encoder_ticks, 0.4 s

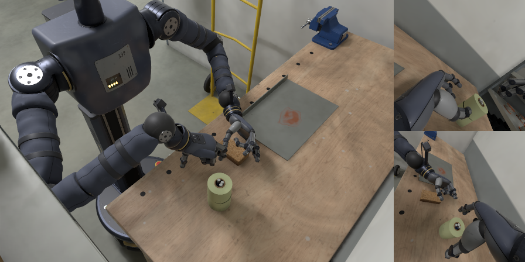R joints 71 30 -63 112 71 -76 15, 477 -1 210, -1 -1 -100, 49 87 -1, 96, tips 15 -8 124, 24 102 125, 6 102 125, -10 40 66, -21 39 59. L joints -2 51 -27 118 -17 -6 145, 491 145 128, 33 -94 -14, -94 -33 0, 30, tips 19 -12 125, 21 -80 126, 6 -34 78, -14 -121 116, -31 -112 97. Torso joints 766. Camera 823 -350 933, -46 44 -77, 71 70 -2
2853,2392,1326,3321,2855,1187,2213,96,15,-8,124,24,102,125,6,102,125,-10,40,66,-21,39,59,2020,2630,1735,3391,1852,1983,3697,30,19,-12,125,21,-80,126,6,-34,78,-14,-121,116,-31,-112,97,766

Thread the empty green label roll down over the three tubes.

done
